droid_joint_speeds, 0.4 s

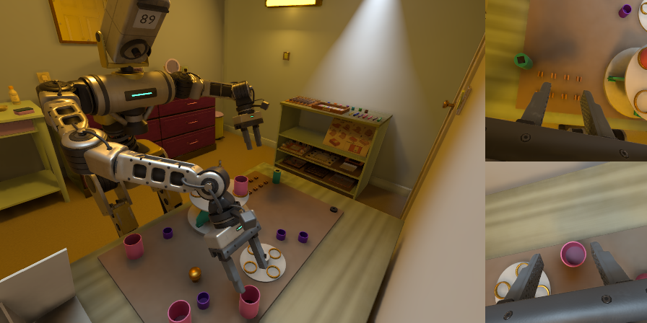R joints 80 14 -83 43 60 -58 -141, 715 -164 112, 55 -3 -83, -6 -100 0, 66. L joints 65 67 -58 128 69 -86 -132, 428 249 192, 42 -7 -91, -15 -99 0, 42. Torso joints 389. Base. Camera 883 -454 547, -52 72 -46, 79 61 6

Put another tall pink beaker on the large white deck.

[-0.05, -0.01, 0.00, -0.09, -0.02, 0.12, -0.05, 0.40, 0.00, 0.00, 0.00, 0.00, 0.00, 0.00, 0.00, 0.62, 0.000, 0.000, 0.000, 0.000]
